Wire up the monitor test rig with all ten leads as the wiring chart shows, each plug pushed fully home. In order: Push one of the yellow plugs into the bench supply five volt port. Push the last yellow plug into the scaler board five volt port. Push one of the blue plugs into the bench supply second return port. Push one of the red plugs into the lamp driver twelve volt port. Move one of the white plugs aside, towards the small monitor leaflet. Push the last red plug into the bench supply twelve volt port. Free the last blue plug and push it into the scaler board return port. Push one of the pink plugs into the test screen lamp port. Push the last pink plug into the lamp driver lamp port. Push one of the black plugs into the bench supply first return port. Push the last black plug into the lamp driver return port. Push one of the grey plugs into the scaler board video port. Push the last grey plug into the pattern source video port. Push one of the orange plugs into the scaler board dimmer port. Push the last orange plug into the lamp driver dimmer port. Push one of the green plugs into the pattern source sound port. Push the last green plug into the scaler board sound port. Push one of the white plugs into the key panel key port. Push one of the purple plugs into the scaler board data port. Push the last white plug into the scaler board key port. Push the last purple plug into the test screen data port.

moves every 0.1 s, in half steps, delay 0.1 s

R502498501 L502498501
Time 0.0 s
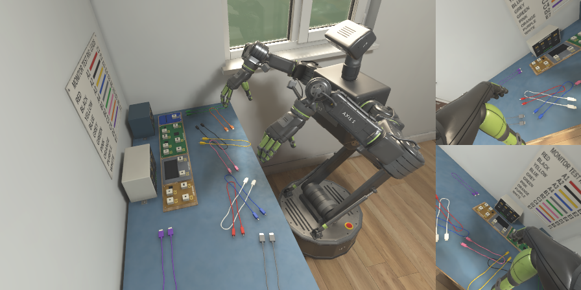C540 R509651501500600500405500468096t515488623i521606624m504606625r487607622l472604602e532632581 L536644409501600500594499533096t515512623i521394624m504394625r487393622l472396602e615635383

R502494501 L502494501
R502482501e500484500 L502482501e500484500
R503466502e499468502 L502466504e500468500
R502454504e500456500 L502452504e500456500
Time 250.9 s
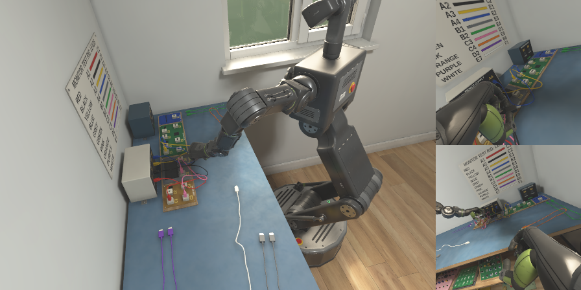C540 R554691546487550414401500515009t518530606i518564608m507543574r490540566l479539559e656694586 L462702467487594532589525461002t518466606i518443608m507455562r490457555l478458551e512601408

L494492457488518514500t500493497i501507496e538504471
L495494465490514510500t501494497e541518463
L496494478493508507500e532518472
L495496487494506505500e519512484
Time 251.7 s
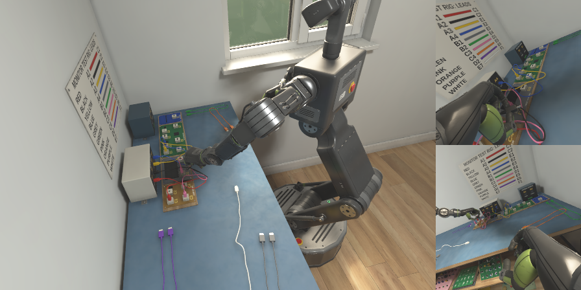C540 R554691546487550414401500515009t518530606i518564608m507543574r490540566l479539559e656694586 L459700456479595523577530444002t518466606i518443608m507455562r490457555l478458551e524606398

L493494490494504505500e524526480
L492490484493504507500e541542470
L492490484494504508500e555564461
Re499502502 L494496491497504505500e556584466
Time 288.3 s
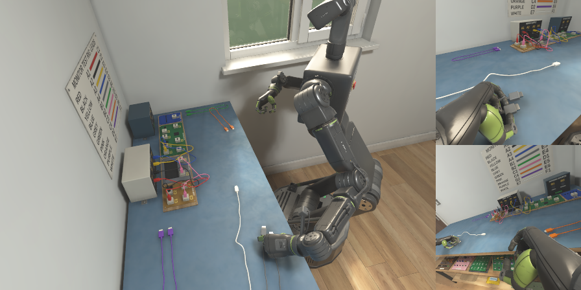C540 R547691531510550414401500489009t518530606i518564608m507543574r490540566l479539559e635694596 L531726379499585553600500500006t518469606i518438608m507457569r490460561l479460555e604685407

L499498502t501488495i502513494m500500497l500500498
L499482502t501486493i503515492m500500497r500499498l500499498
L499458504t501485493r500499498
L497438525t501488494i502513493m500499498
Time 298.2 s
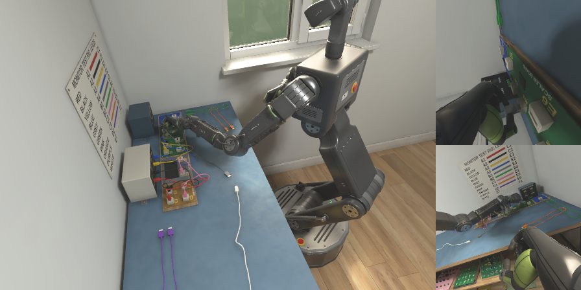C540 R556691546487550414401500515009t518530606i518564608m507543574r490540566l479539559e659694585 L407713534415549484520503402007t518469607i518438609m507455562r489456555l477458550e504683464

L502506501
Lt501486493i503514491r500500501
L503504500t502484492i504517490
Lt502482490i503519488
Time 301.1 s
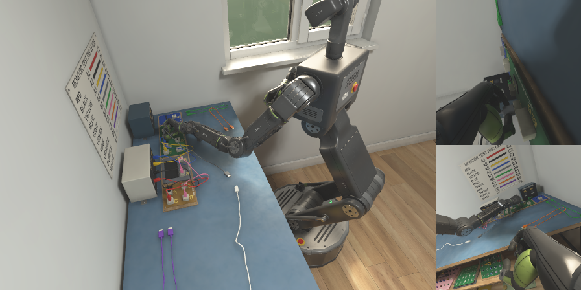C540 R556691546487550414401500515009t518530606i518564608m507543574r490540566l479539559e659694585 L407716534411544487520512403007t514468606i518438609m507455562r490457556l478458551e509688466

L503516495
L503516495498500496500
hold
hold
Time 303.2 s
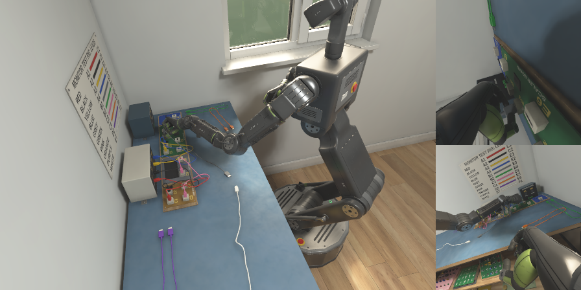C540 R556691545487550414401500515009t518530606i518564608m507543574r490540566l479539559e659694585 L407715534415549481521498402007t521469608i518439609m507455562r490457556l478458551e504683465

L507512505518500503500
L507512505
L507512505504500501500
hold
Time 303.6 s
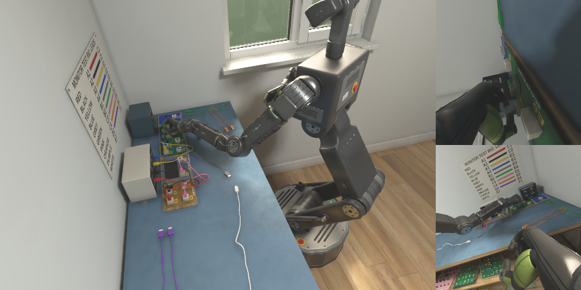C540 R557691545487550414401500515009t518530606i518564608m507543574r490540566l479539559e659694585 L408715534413548486521510403007t518469607i518439609m507455562r490457556l478458551e507686465

hold
L504506501
L503502500
L502498501
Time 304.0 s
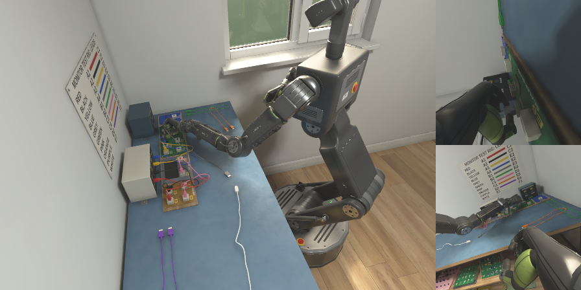C540 R557691545487550414401500515009t518530606i518564608m507543574r490540566l479539559e659694585 L408715534413548487521511403007t517469607i518439609m507455562r490457556l478458551e507687465

L502498501
hold
hold
L503496502t503487494i502513493
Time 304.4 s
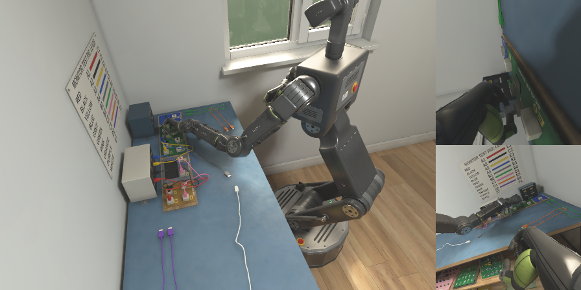C540 R556691546487550414401500515009t518530606i518564608m507543574r490540566l479539559e659694585 L407715534413548487521511403007t518469607i518439609m507455562r490457556l478458551e507686465

L503494502t499500500i500501500
Lt500502500i500498500
Lt500504501i500495500
Lt500507500i499492499m500501503r500501502l500501501
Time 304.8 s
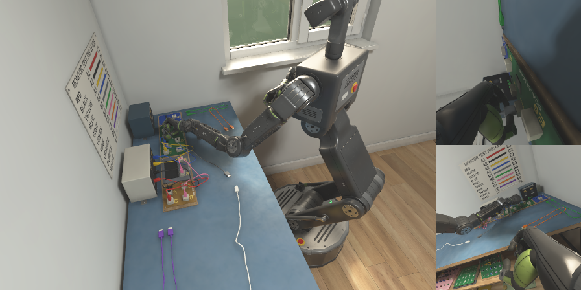C540 R556691546487550414401500515009t518530606i518564608m507543574r490540566l479539559e659694585 L408715535413548487521511403009t517471608i518437609m507455562r490457556l478458551e507686465

L504494501500500500500t500507500i499494499m500501506r500502506l501503503
L510492500t500501499i500498499r500501504l501502505
L516488502t500498499m500500506r501503504
L523480502i500501500m500500506r500502504
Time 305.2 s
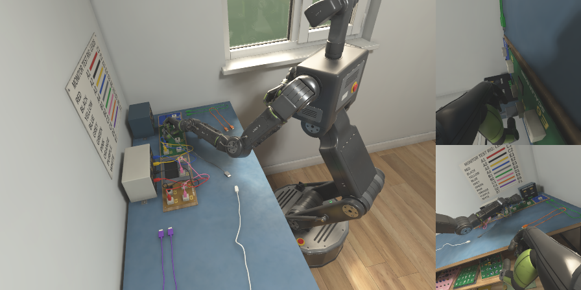C540 R556691546487550414401500515009t518530606i518564608m507543574r490540566l479539559e659694585 L409714535413548487520511403017t517476607i517431608m507456568r490458561l478461555e507686464

L528476505r500501505l500499503
L520484502m500500503
L509494501l500500502
hold
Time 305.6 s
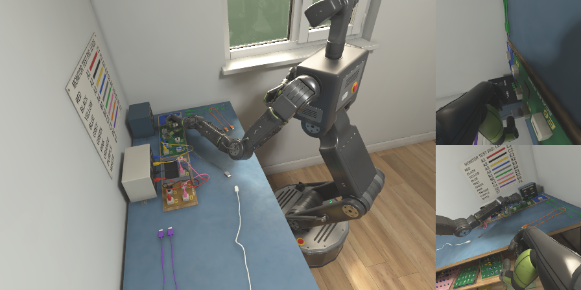C540 R556691546487550414401500515009t518530606i518564608m507543574r490540566l479539559e659694585 L413711536413548487520511403015t517474607i517432608m507456574r490460566l478460558e509688462

Ll501500501
R503498500497500500500t500496500i500504500 L504494501l501500501
R502500501489500502500 L522480503
R502502504476500503500 L543466508501500498500l500501501
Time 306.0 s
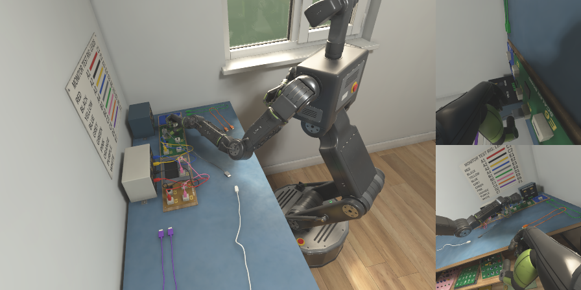C540 R556691546487547413401500515013t518527606i518567608m507543574r490540566l479539559e659694585 L415710536413548487521511403015t517474607i517432608m507456574r490460566l479460559e509688462

R502504504462498505500 L565448512501500488500
R502506504454498506500 L582436512503500475500
R501508506457500506500 L595434504507502459500
R501506506464500506500 L602444491508502444500
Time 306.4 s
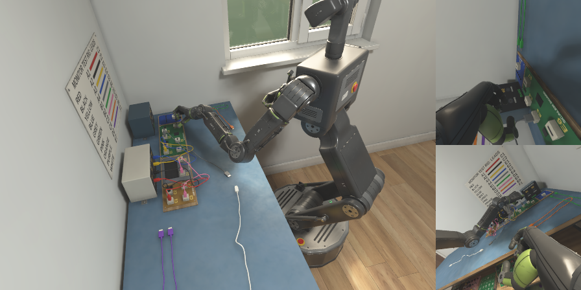C540 R556692546487522403401500514015t518526606i518568608m507543574r490540566l479539559e660696580 L429700538420559489521510403015t517474607i517432608m507456574r490460566l479461560e510688458

R500502503478500504500 L598458479509502435500
L591472469510504431500e488488489
L583482463510504431500
L578488462510504431500
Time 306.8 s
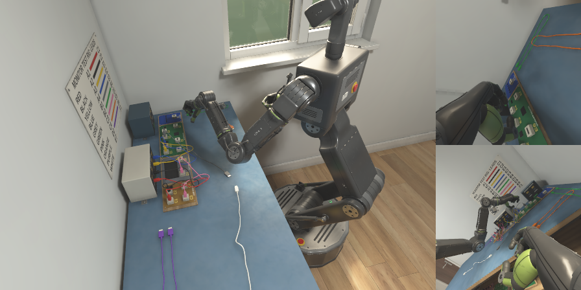C540 R556692547486508401401500514015t518526606i518568608m507543574r490540566l479539559e660699575 L450693533455589495523506403015t517474607i517432608m507456574r490460566l479461560e507685454

L577490461510502431500
L578492460510502431500
L583494456513504430500
L587496454513504430500
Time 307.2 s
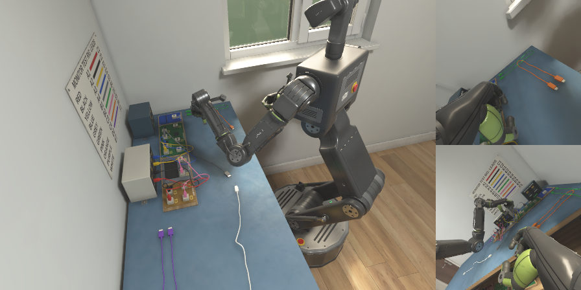C540 R556692547486508401401500514015t518526606i518568608m507543574r490540566l479539559e660699575 L471692524509600504522502403015t517474607i517432608m507456574r490460566l479461560e508686450

L592498453511502436500e531514460
L597496453509502445500e539514449
L589496458508502461500e539510445
L573496466503502478500e532500442
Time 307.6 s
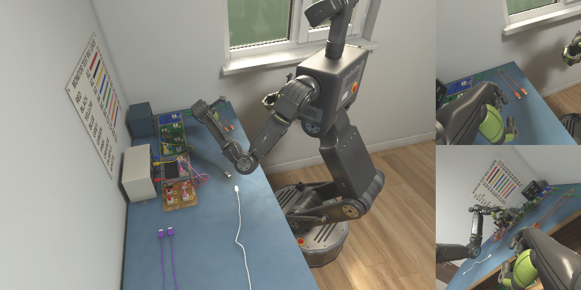C540 R556692547486508401401500514015t518526606i518568608m507543574r490540566l479539559e660699575 L489692515543590510521500402015t517474607i517432608m507456574r490460566l479461560e514688443

L543496481501500488500e516494460
L515496493
L502498501
hold
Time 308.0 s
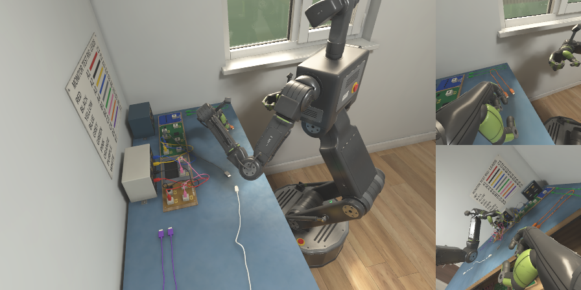C540 R556692547486508401401500514015t518526606i518568608m507543574r490540566l479539559e660699575 L497691512549586511521500402015t517474607i517432608m507456574r490460566l479461560e518688435

hold
hold
B500500501
B500499506
B500498513
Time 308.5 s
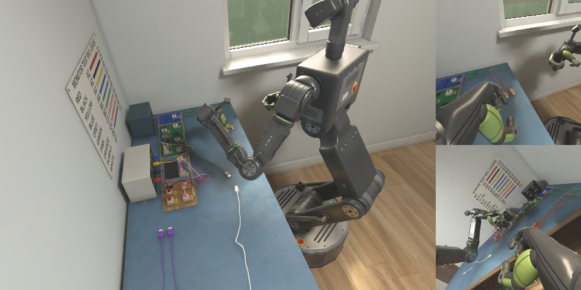C540 R556692547487508401401500513015t518526606i518568608m507543574r490540566l479539559e660699575 L497691512549586511521500402015t517474607i517432608m507456574r490460566l479461560e518688435

R502498501 B501497521
B501497528
B501496535
B501495541
